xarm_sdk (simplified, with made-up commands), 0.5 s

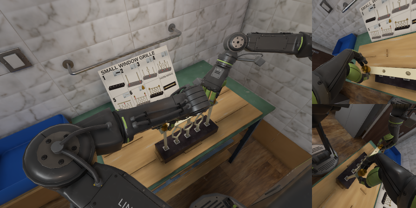R 428 -121 237, -1 0 -100, -27 96 0, 29, tips 15 25 124, 24 69 125, 7 69 125, -10 40 66, -21 39 59. L 428 117 239, 0 0 -100, -85 -53 0, 29, tips 15 -25 125, 24 -68 126, 6 -68 125, -10 -40 66, -22 -39 59. Base. Camera 132 265 731, 61 -27 -74, -49 -87 -10
right.set_servo_cartesian([427.7, -121.4, 237.1, 179.8, -0.3, -164.2])
right.set_gripper_position(256)
right.move_thumb(14.6, 25.2, 124.0)
right.move_index(24.1, 69.0, 125.1)
right.move_middle(6.7, 69.1, 125.0)
right.move_ring(-9.8, 40.2, 66.0)
right.move_little(-21.2, 38.7, 59.2)
left.set_servo_cartesian([427.6, 117.2, 239.0, 180.0, 0.0, -58.1])
left.set_gripper_position(255)
left.move_thumb(15.1, -24.6, 124.9)
left.move_index(24.1, -68.4, 125.6)
left.move_middle(6.3, -68.5, 125.3)
left.move_ring(-9.7, -40.4, 66.0)
left.move_little(-21.5, -38.8, 59.2)
base.move(0.0, 0.0, 0.0)

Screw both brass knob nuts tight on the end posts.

right.set_servo_cartesian([427.5, -121.1, 236.7, 179.5, -0.1, -118.4])
right.set_gripper_position(183)
right.move_thumb(14.6, 29.2, 124.0)
right.move_index(24.0, 65.0, 125.0)
right.move_middle(6.7, 64.1, 125.0)
right.move_ring(-9.9, 40.3, 65.3)
right.move_little(-20.8, 38.7, 59.2)
left.set_servo_cartesian([426.6, 116.3, 239.2, 180.2, 0.1, -12.5])
left.set_gripper_position(46)
left.move_thumb(15.1, -31.6, 124.9)
left.move_index(24.1, -62.4, 125.6)
left.move_middle(6.3, -63.5, 125.3)
left.move_ring(-9.8, -40.5, 65.6)
left.move_little(-20.7, -39.5, 59.5)
